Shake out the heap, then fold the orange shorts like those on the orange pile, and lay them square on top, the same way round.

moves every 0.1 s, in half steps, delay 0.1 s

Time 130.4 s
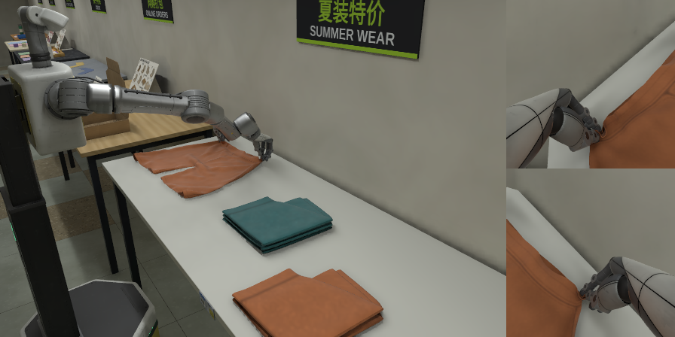C524 R496694709502600503568497573000t521560629i531562638m505546630r489549629e437605618 L444693779503600502410504456000t517459635i526447635m507446636r489449632e334628743

R499492498501502496500t501519488 L498494500t505461480
R497494497501502496500t501519488 Lt505461480
Rt501519488e495502513 Lt505461480
R497498497t501519488 Lt505461480
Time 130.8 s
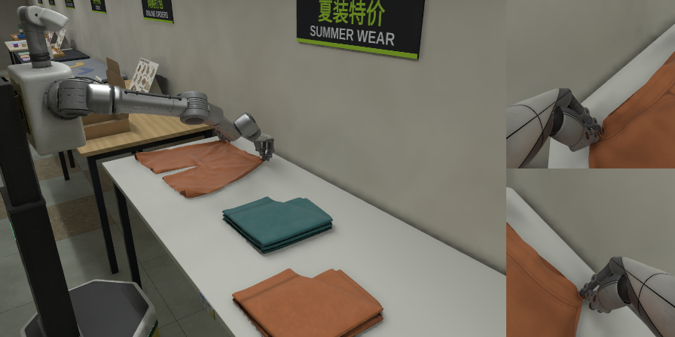C524 R497693709504600503569495572000t521560629i531562638m505546630r489549629e436606619 L445693779504600504411505456000t517459635i526447635m507446636r489449632e336628741

Rt501519488 Lt505461480
Rt501519488 Lt505461480
Rt501519488 Lt505461480
Rt501519488 Lt505461480
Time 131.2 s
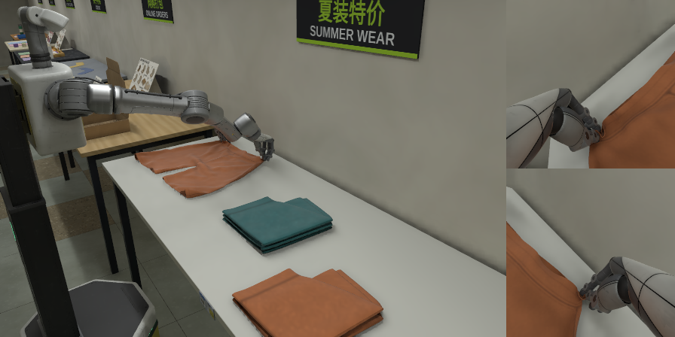C524 R497693709504600503569495572000t521560629i531562638m505546630r489549629e436606619 L445693779504600504411505456000t517459635i526447635m507446636r489449632e336629741

Rt501519488 L496498499t505461480
R495496495t501519488 Lt505461480
Rt501519488 Lt505461480
Rt501519488 Lt505461480
Rt501519488 Lt505461480
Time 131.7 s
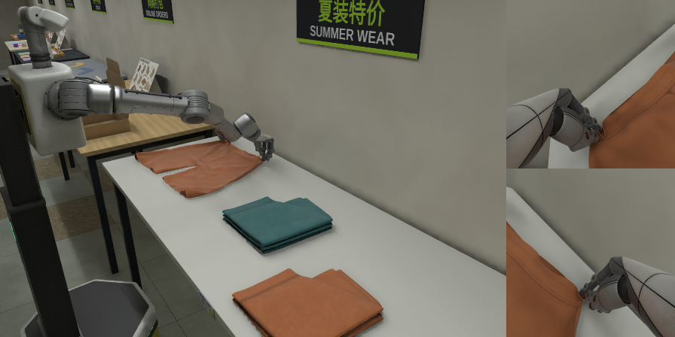C524 R497693709504600503569495572000t521560629i531562638m505546630r489549629e436605619 L445693780504600504411505456000t517459635i526447635m507446636r489449632e336629741

Rt501519488 Lt505461480
Rt501519488 L496496499t505461480
Rt501519488e498506508 Lt505461480e508496502
R495496497t501519488e501508504 Lt505461480e507502506
Rt501519488e504510501 L497496497t505461480e505510505
